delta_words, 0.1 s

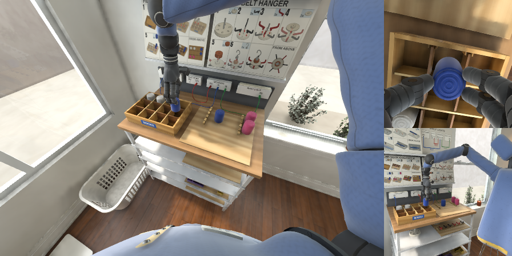R -90 386 577, 0 100 -2, -25 -2 -97, 37, tips 0 -30 177, 15 28 178, -15 30 178. Camera 547, 0 73 68, 100 0 0

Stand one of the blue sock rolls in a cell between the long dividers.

R down 2 tipaway 0 close 15t500505499i500497499m500495499
